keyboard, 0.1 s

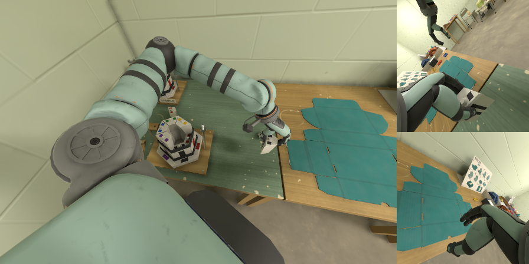R 474 371 63, 0 100 0, 88 0 47, 50, tips 13 8 105, 18 71 105, 4 71 106. L 220 434 237, 0 100 1, -93 0 38, 30, tips 12 -16 104, 18 -57 105, 4 -58 105. Base. Head 42 50. Camera 561, -8 82 56, 100 10 0

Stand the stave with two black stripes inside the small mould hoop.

L> a3 r15 s3 q7 x15
